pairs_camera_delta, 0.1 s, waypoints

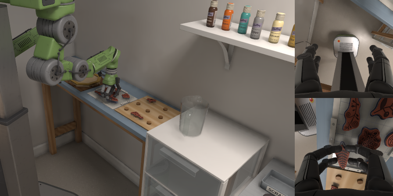R -209 -1 1573, -9 90 42, 50 -33 80, 5, tips 19 -11 127, 18 10 129, -18 17 129, -18 -25 132. L -517 -112 1473, -7 88 47, 94 22 -26, 126, tips 18 74 147, 18 -74 147, -18 -74 147, -18 74 147. Base. Camera 784, 7 -88 -47

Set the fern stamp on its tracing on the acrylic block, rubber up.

R: position x=+1 y=+10 z=+3 rotation rx=+0.4 ry=-0.4 rz=-0.1 grip=-5 thumb thumb_x=+0 thumb_y=+0 thumb_z=+1 index index_x=+0 index_y=-7 index_z=-4 middle middle_x=+0 middle_y=-6 middle_z=-3 ring ring_x=+0 ring_y=+14 ring_z=-7 | L: position x=+1 y=+0 z=+0 rotation rx=+0.1 ry=+0.1 rz=+0.0 | base forward=+0 left=+0 turn_left=+0.0
